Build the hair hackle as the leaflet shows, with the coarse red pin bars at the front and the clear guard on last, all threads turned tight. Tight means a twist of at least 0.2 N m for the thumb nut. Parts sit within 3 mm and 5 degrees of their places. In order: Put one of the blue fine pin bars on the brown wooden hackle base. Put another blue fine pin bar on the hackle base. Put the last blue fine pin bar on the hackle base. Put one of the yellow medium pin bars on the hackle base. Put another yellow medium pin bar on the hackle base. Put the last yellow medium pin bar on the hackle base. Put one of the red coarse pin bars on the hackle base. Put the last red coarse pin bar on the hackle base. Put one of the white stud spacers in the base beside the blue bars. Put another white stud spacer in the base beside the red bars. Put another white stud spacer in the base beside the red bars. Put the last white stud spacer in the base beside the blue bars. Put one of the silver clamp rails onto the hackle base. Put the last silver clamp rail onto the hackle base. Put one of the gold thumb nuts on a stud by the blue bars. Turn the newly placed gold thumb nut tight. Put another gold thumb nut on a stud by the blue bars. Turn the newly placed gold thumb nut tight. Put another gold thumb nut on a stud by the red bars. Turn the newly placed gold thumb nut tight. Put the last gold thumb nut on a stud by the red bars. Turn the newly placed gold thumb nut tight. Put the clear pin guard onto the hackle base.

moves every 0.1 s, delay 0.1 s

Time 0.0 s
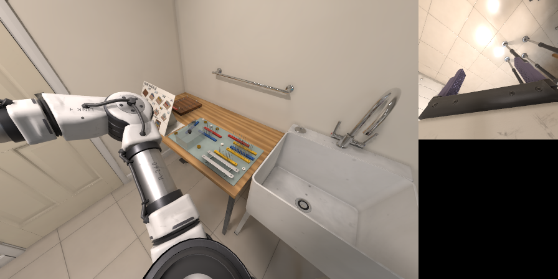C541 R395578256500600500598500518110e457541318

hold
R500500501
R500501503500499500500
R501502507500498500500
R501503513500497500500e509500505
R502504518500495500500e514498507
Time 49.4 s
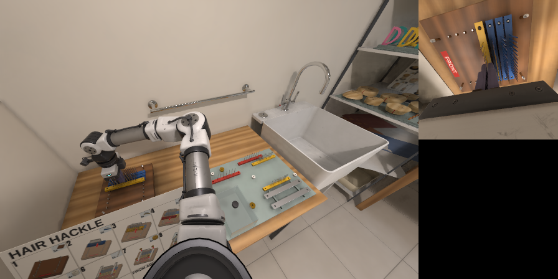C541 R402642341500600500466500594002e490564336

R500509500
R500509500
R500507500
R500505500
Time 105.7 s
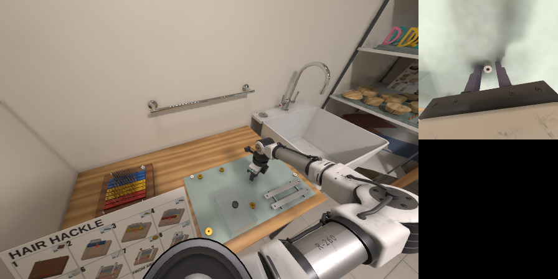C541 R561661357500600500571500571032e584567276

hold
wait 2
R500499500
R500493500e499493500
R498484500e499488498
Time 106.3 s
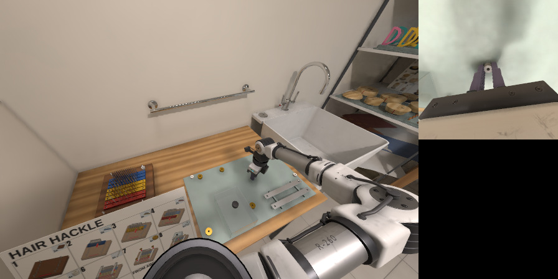C541 R561660357500600500571500571017e584567276

R491469501500501500500e498480496
R482457501500502500500e496475498
R467452501500505500500e493470501
R453455500500506500500e489471509
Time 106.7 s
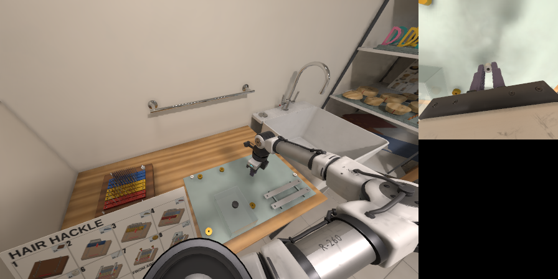C541 R558649357500600500572500570017e583560276

R442465499499508501500e487476515
R436475499499509501500e490493520
R433486497500510501500e490503525
R431494496500509500500e486501531
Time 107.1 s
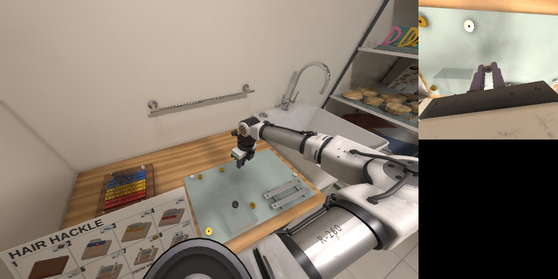C541 R537634357500600500579500562017e579551281

R430499494500509500500e480495535
R430500492500510500500e476494537
R430501489500510501500e478508537
R431500488500510501500e477514538
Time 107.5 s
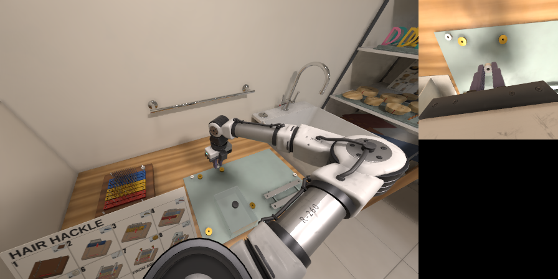C541 R505633354501600500587499549017e569551298

R431500486500510501500e471509539
R432500485500510500500e463499539
R432500482500510500500e460496537
R433500480500510501500e455497535
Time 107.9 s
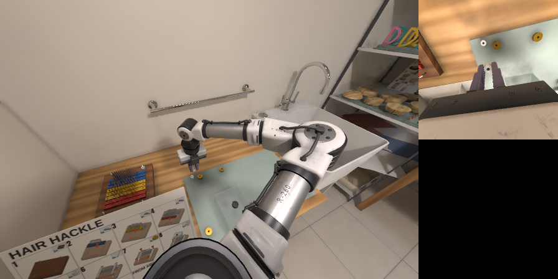C541 R481633349501600500592499538017e559553310

R434500478500510501500e452497533
R434500477499510501500e448498531
R435500475499511501500e445499528
R435500473500510500500e442500525
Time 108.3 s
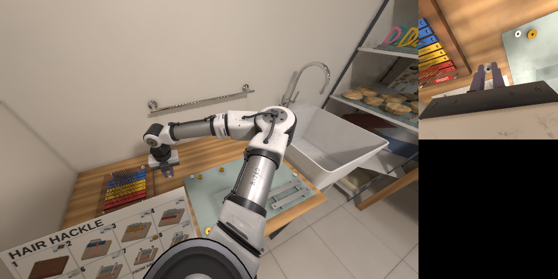C541 R454633341500600500597500525017e540552323

R436500471500510500500e440501521
R437500470500510501500e440501516
R438500468500510501500e438500511
R439501466500510501500e436502507
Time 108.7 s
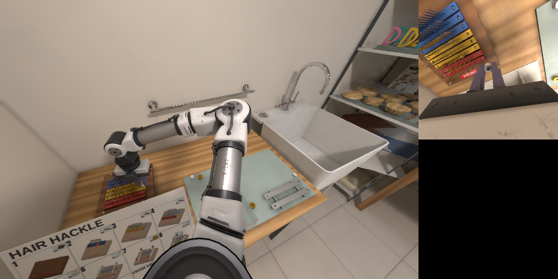C541 R429633329501600500599499511017e516552332

R440503465500510500500e436504503
R443506465500509500500e438506499
R452509469500507501500e447507496
R462511475500506501500e460508496
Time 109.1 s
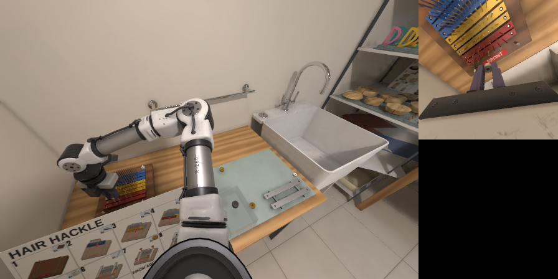C541 R405634315501600500600499497017e490553333

R478513486e475508497
R490512494
R499509499
hold
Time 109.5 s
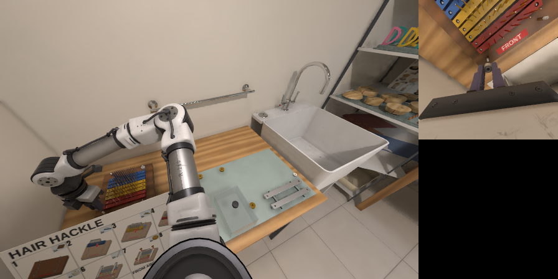C541 R394639309500600500600500492017e478556332

hold
hold
R499505500
R499511501500501500500
R499515500
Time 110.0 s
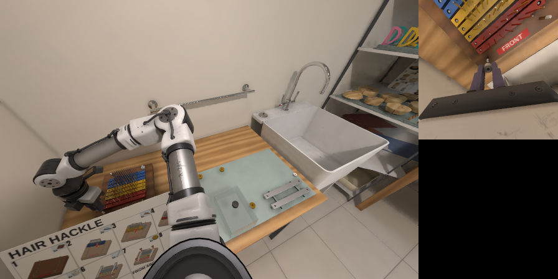C541 R394640309500600500600500492017e477556332

R499514500
R500512500
R500509501
R500510500
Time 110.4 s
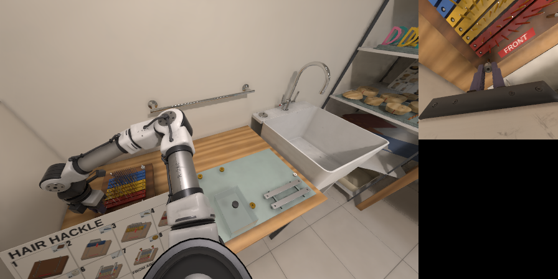C541 R394646309500600500600500491017e476560333

R500513500
R500517500e496505500
R500517500e496506500
R500513500
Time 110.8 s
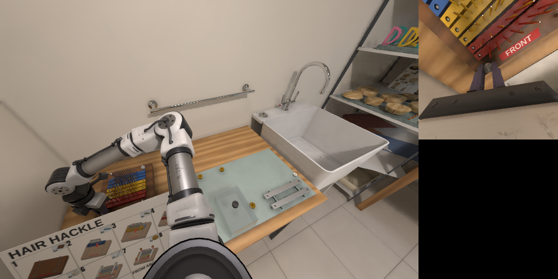C541 R394651309500600500600500491017e475562333

R500509500
hold
R499502500
hold
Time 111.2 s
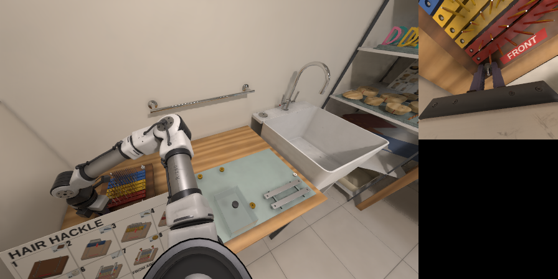C541 R394655309500600500600500491017e474564333

hold
R500502500500500500510
R500502500500500500508
hold
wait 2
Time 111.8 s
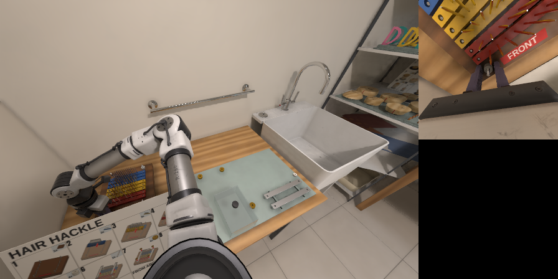C541 R394655309500600500600500491026e474564333

R500499500
R500495500
R500489500
R500477500
